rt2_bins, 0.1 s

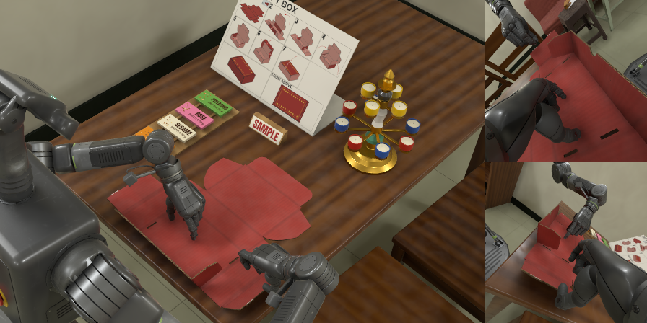R 415 -213 65, 0 26 -97, 0 97 26, 30, tips 15 16 107, 16 78 108, 6 43 74, -10 40 66, -21 39 59. L 416 43 18, 1 2 -100, 1 100 2, 45, tips 15 -5 124, 15 -88 125, 6 -44 74, -10 -40 66, -21 -39 59. Base. Camera -335 -858 1468, 51 48 -72, 72 -69 5

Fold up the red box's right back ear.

0 146 135 124 128 128 128 176 129 128 128 128 128 128 128 128 128 128 128 128 128 128 128 128 128 128 128 128 128 134 128 128 128 128 128 128 128 128 128 128 128 128 128 128 128 128 128 128
